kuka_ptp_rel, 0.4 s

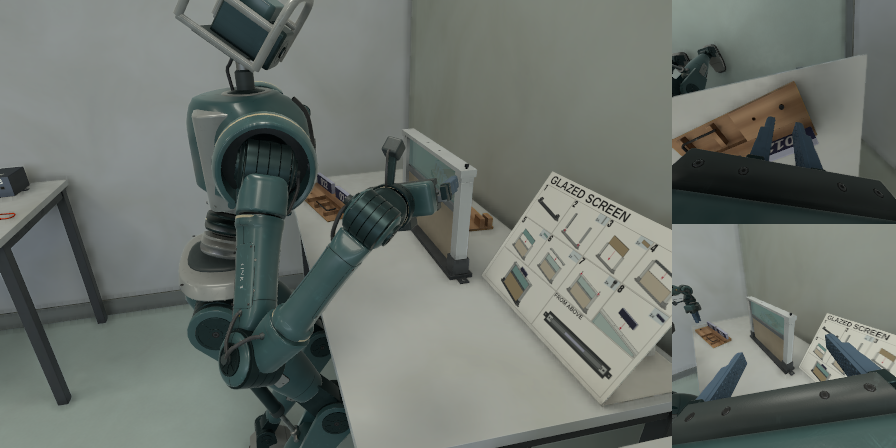R joints -15 33 58 137 -61 80 -46, 301 -291 336, 60 79 -14, 79 -55 25, 110. L joints 99 120 -107 103 -97 81 139, 196 608 96, 2 0 -100, 42 91 1, 26. Torso joints 351. Base. Camera 49 -962 608, 14 89 -43, 98 -18 -5

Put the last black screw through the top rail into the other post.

L: PTP_REL {A1 0.19, A2 -1.01, A3 -8.10, A4 -1.73, A5 -1.48, A6 -7.84, A7 0.31}
